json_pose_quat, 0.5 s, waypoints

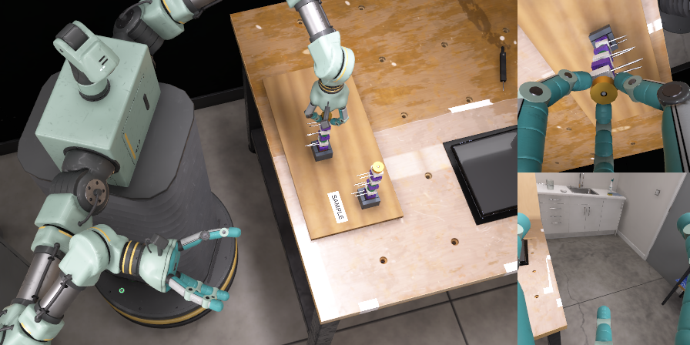R 420 -372 563, 100 3 -7, 0 -94 -35, 142, tips 0 -82 147, 71 41 147, -71 41 147. L 521 179 231, 0 0 -100, -84 -55 0, 27, tips 0 21 147, 19 -11 147, -19 -11 147. Camera 583 -677 1749, -12 40 -91, 97 23 -2
{"right": {"position": [0.420, -0.372, 0.563], "rotation": [0.130, -0.722, 0.118, -0.669], "gripper": 0.142, "thumb": [0.000, -0.082, 0.147], "index": [0.071, 0.041, 0.147], "middle": [-0.071, 0.041, 0.147]}, "left": {"position": [0.521, 0.179, 0.231], "rotation": [0.001, -0.880, 0.475, 0.001], "gripper": 0.027, "thumb": [0.000, 0.021, 0.147], "index": [0.019, -0.011, 0.147], "middle": [-0.019, -0.011, 0.147]}}

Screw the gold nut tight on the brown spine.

{"right": {"rotation": [0.129, -0.722, 0.118, -0.669]}, "left": {"position": [0.521, 0.180, 0.229], "rotation": [-0.001, -0.611, 0.792, -0.002], "gripper": 0.005, "thumb": [0.000, 0.001, 0.137], "index": [-0.004, 0.002, 0.133], "middle": [0.004, 0.002, 0.133]}}
